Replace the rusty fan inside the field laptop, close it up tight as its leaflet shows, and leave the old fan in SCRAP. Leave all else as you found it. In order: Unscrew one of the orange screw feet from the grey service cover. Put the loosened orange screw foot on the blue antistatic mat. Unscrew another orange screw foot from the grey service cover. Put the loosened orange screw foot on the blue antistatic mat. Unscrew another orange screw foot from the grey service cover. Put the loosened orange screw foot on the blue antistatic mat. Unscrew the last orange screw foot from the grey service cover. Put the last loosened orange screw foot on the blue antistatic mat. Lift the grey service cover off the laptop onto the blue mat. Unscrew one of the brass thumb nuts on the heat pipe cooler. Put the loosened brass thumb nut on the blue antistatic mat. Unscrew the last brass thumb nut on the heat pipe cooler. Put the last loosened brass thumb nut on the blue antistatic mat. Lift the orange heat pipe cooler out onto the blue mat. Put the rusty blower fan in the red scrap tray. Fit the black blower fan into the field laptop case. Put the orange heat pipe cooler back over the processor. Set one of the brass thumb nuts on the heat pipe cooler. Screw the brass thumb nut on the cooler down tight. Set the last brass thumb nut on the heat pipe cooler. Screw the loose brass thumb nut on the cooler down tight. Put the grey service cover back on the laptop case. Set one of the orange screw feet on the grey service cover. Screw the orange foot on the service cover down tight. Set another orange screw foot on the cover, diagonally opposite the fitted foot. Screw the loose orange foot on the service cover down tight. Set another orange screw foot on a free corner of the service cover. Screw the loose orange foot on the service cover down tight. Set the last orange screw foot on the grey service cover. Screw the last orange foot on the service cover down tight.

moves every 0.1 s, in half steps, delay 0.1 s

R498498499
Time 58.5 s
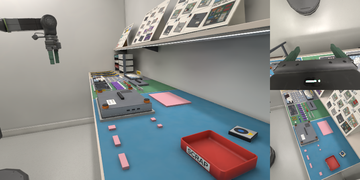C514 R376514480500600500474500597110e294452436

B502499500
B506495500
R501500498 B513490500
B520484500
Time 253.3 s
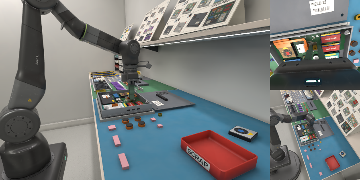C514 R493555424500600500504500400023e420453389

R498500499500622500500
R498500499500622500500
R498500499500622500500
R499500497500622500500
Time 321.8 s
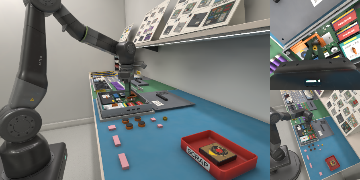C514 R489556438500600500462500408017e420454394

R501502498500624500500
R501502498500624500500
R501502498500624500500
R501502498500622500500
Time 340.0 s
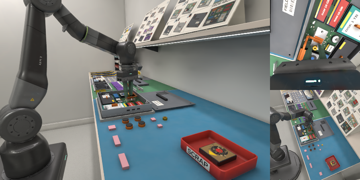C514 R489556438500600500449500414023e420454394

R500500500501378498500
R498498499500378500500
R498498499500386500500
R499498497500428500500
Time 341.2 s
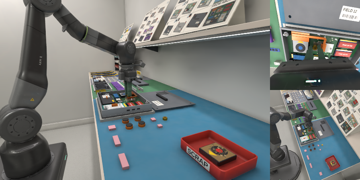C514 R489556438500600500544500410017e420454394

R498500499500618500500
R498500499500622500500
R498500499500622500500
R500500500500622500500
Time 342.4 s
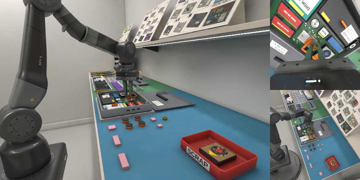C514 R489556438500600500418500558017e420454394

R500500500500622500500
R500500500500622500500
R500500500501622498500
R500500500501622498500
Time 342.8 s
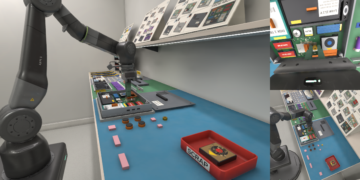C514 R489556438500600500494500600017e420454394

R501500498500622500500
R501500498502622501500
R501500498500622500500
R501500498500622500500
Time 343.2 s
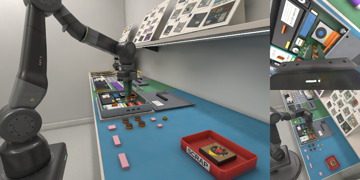C514 R489556438500600500574500567017e420454394

R501500498501622498500
R501500498501622498500
R501500498500622500500
R501500498500614500500
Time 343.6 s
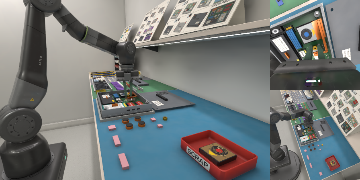C514 R489556438500600500599500484017e420454394

R501500498500574500500
hold
hold
hold
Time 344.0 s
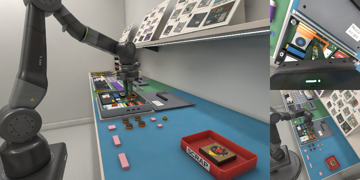C514 R489556438500600500583500444017e420454394

R501500498500494500510
R501500498500480500506
R501500498500440500500
R499500497501402498500
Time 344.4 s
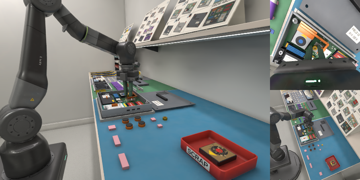C514 R489556438500600500592500461027e420454394

R498498499501382498500
R498498499500378500500
R500498500498378499500
R498498499500378500500
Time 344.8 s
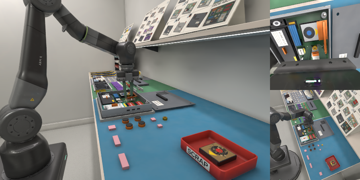C514 R489556438500600500589500546023e420454394

R498498499500378500500
R499498497500378500500
R499498497500378500500
R499498497500378500500
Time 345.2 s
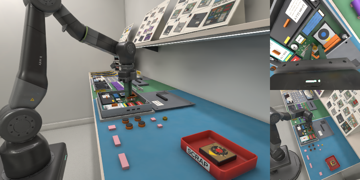C514 R489556438500600500520500598023e420454394

R500500500500378500500
R500500500500378500500
R500498500500378500500
R499498497500378500500
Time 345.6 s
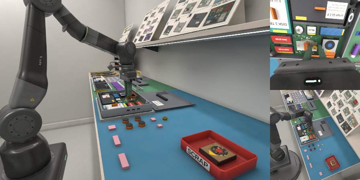C514 R489556438500600500436500577023e420454394

R499498497500378500500
R498500499500378500500
R498500499501378498500
R498500499501378498500
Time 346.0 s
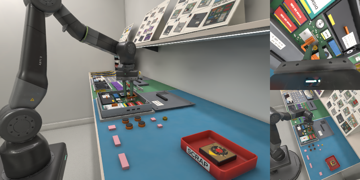C514 R489556438500600500400500498023e420454394

R499498497498378499500
R501498498498378499500
R500498500500378500500
R498498499500378500500
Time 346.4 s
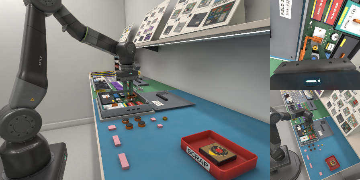C514 R489556438500600500439500420023e420454394

R499500497500378500500
R499500497500386500500
R501498498500428500500
R498498499
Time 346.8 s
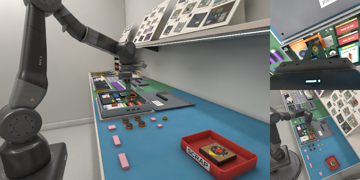C514 R489556438500600500510500401023e420454394

R498498499500496500500
hold
hold
R501500498502506501486
R501500498502520501500
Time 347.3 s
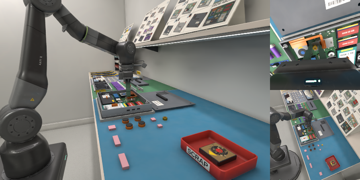C514 R489556438500600500512500401023e420454394

R498498499500558500500
R498498499500598500500
R498498499500618500500
R498498499500622500500
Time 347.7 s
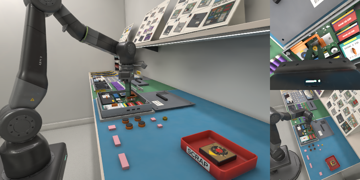C514 R489556438500600500461500408016e420454394

R498498499500622500500
R498498499500622500500
R498498499500622500500
R500498500500622500500
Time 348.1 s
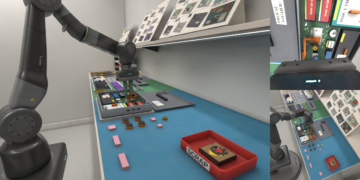C514 R489556438500600500404500473016e420454394

R500498500500622500500
R500498500500622500500
R500498500500622500500
R500498500501622498500
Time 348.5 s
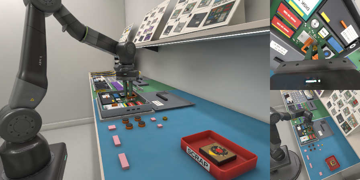C514 R489556438500600500418500558016e420454394

R500498500501622498500
R500498500500622500500
R500498500500622500500
R501498498501622498500
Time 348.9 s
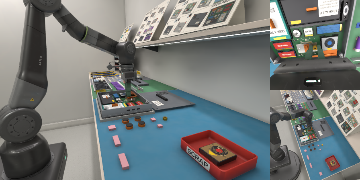C514 R489556438500600500494500600016e420454394

R501498498501624498500
R498498499502624501500
R500498500502624501500
R500498500500624500500
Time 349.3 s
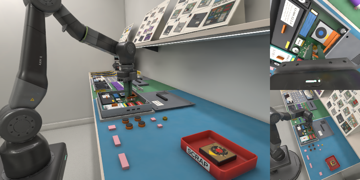C514 R489556438500600500574500567017e420454394

R500498500500624500500
R500498500500624500500
R501498498501624498500
R499498497501616498500
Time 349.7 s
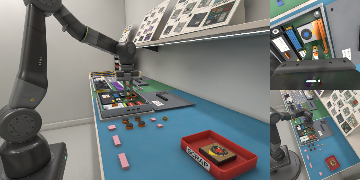C514 R489556438500600500599500484017e420454394

R499498497500574500500
R500498500500528500500
hold
hold
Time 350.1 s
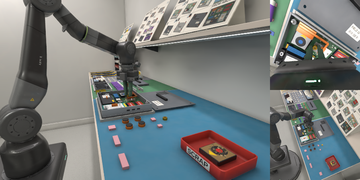C514 R489556438500600500583500444016e420454394

R500498500500500500510
R500498500500500500507
hold
hold
R499496497500496500500
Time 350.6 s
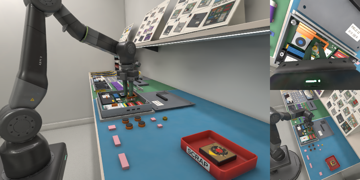C514 R489556438500600500583500444023e420454394

R499482497500468500500
R503466492501436498500
R516460472501414498500
R533462448500404500500
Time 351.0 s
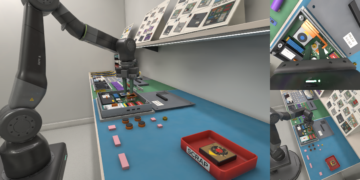C514 R490550436501600500598499481023e418453391

R551474423499400502500
R562488405500400500500
R569498397500400500500
R569500395500400500500
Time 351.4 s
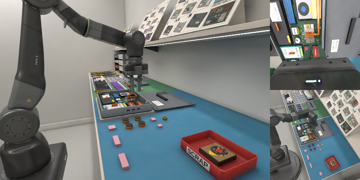C514 R503547417500600501586500551023e423453387

R569500395498400499500
R569500397499400497500
R564500404499400497500
R557506412498398499500
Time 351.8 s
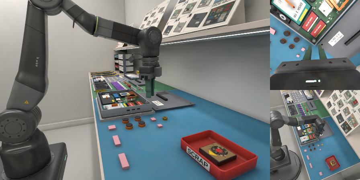C514 R518547396500600501530499595023e432455383

R548516426498398499500
R538530441498400499500
R524538464498402499500
R510542483500408500500
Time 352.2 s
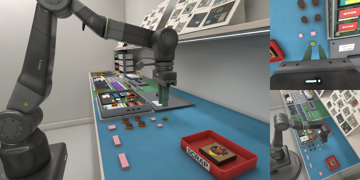C514 R526553383500600500458500591023e441459380

R502536494500442500500
R499524497
hold
R498502499501500498500
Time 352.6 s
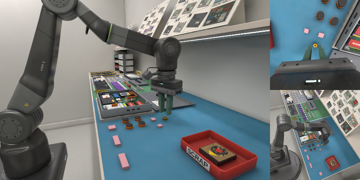C514 R527559382500600500437500577023e443460381

hold
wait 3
R497498501
hold
R497500501
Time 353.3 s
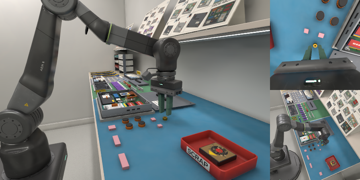C514 R527559382500600501437500577023e443460380

hold
hold
hold
R497506501500500500504
R497514501
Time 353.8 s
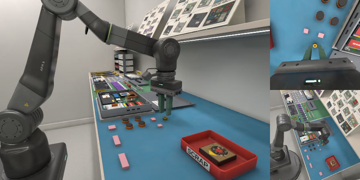C514 R526559383500600501437500577023e443460381

R500520500
R500520500
R498514499
R498508499
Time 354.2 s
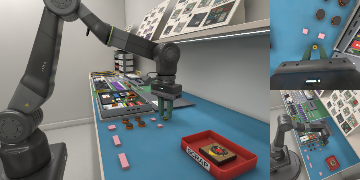C514 R527563383500600501437500577027e445461381

R498504499
hold
hold
hold
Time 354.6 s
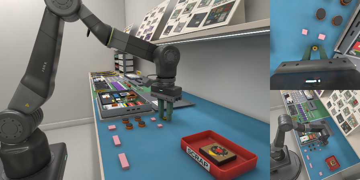C514 R527564383500600501437500577027e445461381

R498498499498500499485
hold
R497498501500500500500
hold
hold
